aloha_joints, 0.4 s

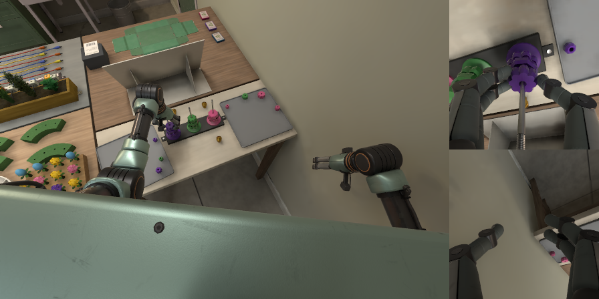R joints -17 35 122 28 -83 -72, 401 -340 170, 30 0 -95, 0 100 0, 57, tips 0 -38 146, 12 36 147, -12 36 146. L joints 21 8 73 7 -87 -83, 556 304 94, 12 2 -99, -16 99 0, 33, tips 0 26 145, 12 -24 147, -12 -26 147. Torso joints 875. Base. Camera 115 6 815, 43 5 -90, 10 -99 0
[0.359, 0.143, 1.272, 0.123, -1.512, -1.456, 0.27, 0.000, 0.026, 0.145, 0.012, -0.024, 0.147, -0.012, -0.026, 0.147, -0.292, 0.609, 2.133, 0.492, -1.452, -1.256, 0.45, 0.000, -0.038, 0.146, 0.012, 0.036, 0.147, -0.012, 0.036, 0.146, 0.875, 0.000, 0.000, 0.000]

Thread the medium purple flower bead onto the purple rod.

[0.358, 0.143, 1.269, 0.122, -1.508, -1.456, 0.28, 0.000, 0.028, 0.146, 0.012, -0.026, 0.147, -0.012, -0.027, 0.147, -0.292, 0.609, 2.133, 0.492, -1.452, -1.256, 0.46, 0.000, -0.038, 0.146, 0.012, 0.036, 0.147, -0.012, 0.037, 0.146, 0.875, 0.000, 0.000, -0.001]
